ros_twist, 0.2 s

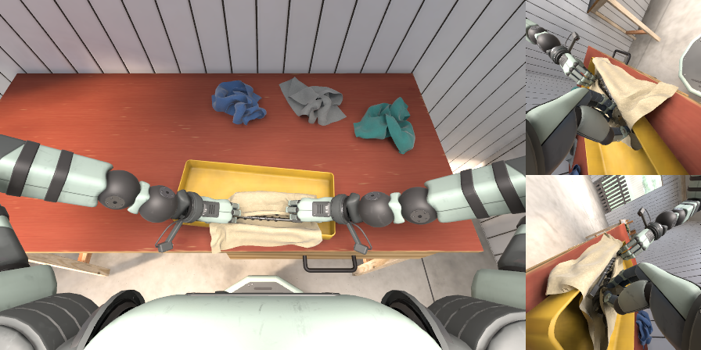R 334 -96 890, 31 20 -93, -3 98 20, 3, tips 14 38 100, 17 52 103, 3 55 104, -11 56 102. L 326 102 893, 28 0 -96, 4 100 1, 26, tips 13 -20 104, 18 -59 105, 3 -59 105, -11 -59 102. Base. Head 0 62. Camera 119 0 1516, 47 0 -88, 0 -100 0

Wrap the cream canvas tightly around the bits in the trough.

right_twist: {linear: {x: -0.030, y: 0.001, z: 0.002}, angular: {x: 0.00, y: 0.00, z: 0.00}}
right_gripper: {position: 0.002}
right_thumb: {thumb_x: -0.009, thumb_y: -0.038, thumb_z: 0.018}
right_index: {index_x: 0.003, index_y: 0.014, index_z: 0.008}
right_middle: {middle_x: 0.000, middle_y: 0.002, middle_z: 0.006}
right_ring: {ring_x: 0.000, ring_y: -0.012, ring_z: 0.000}
left_twist: {linear: {x: -0.008, y: -0.001, z: 0.009}, angular: {x: 0.00, y: 0.00, z: 0.00}}
left_gripper: {position: 0.026}
left_thumb: {thumb_x: 0.000, thumb_y: 0.000, thumb_z: 0.000}
left_index: {index_x: 0.000, index_y: 0.000, index_z: 0.000}
left_middle: {middle_x: 0.000, middle_y: 0.000, middle_z: 0.000}
left_ring: {ring_x: 0.000, ring_y: 0.000, ring_z: 0.000}
cmd_vel: {linear: {x: 0.000, y: 0.000}, angular: {z: 0.00}}
head: {pan: 0.00, tilt: 0.00}
